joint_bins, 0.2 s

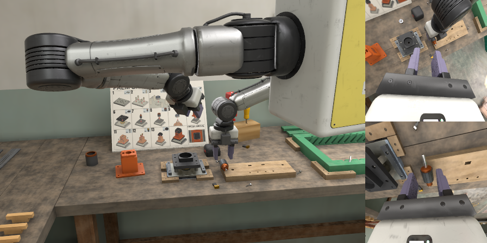R joints 70 1 -106 81 72 -71 99, 442 90 71, 0 1 -100, -23 -97 -1, 43. L joints 85 77 -108 143 46 -37 35, 381 223 271, 48 -52 -71, -73 -68 0, 29. Torso joints 485. Base. Camera -525 550 564, 90 -29 -32, -31 -95 -2

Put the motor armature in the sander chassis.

123 127 126 121 125 132 124 117 128 128 128 128 128 128 128 79 128 128 128 128
